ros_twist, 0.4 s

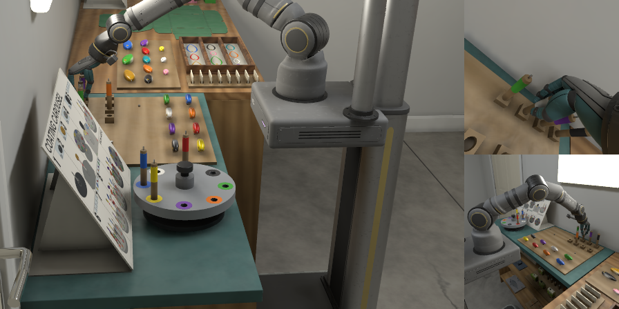R 645 -146 71, 0 0 -100, 99 -11 0, 7, tips 13 28 105, 21 47 105, 6 48 105. Base. Camera 529 1759 785, -15 -89 -43, -99 14 5

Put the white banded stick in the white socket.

twist: {linear: {x: 0.000, y: 0.003, z: 0.044}, angular: {x: 0.00, y: 0.00, z: 0.00}}
gripper: {position: 0.000}
thumb: {thumb_x: 0.000, thumb_y: 0.000, thumb_z: 0.000}
index: {index_x: 0.000, index_y: 0.000, index_z: 0.000}
middle: {middle_x: 0.000, middle_y: 0.000, middle_z: 0.000}
cmd_vel: {linear: {x: 0.000, y: 0.000}, angular: {z: 0.000}}
